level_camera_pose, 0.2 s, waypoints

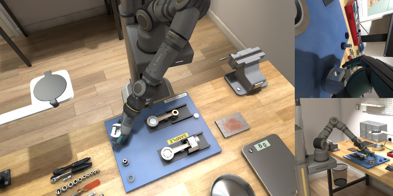R -136 716 269, -59 81 5, -8 1 -100, 76, tips 12 -5 104, 21 83 106, 5 84 105. Base. Camera 766, -2 86 51, 100 3 0
R466679317441581505492501400076t500500500i500500500m500500500 B500500500

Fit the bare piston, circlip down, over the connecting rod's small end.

R466678317431571509487500401076t500499500
